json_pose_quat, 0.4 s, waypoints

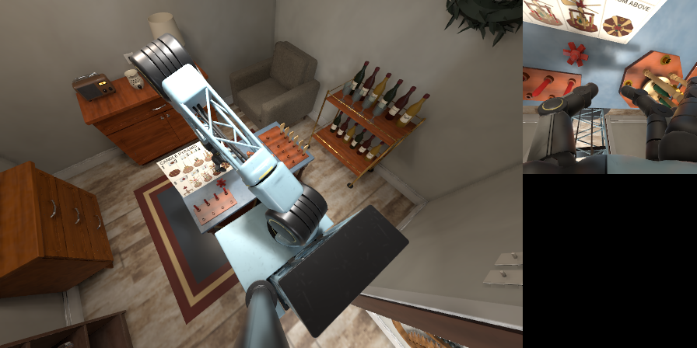R 611 6 187, -2 -17 -99, 17 -97 16, 40, tips 0 -33 176, 30 124 157, 0 30 178, -30 122 160. Camera -6 166 1150, 40 -28 -87, -57 -82 0
{"arm": {"position": [0.611, 0.006, 0.187], "rotation": [0.082, 0.993, 0.086, -0.018], "gripper": 0.040, "thumb": [0.000, -0.033, 0.176], "index": [0.030, 0.124, 0.157], "middle": [0.000, 0.030, 0.178], "ring": [-0.030, 0.122, 0.160]}}

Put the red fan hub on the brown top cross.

{"arm": {"position": [0.622, 0.086, 0.083], "rotation": [0.003, 0.995, 0.101, -0.003], "thumb": [0.000, -0.031, 0.176], "index": [0.030, 0.124, 0.158], "middle": [0.000, 0.029, 0.178], "ring": [-0.030, 0.125, 0.156]}}
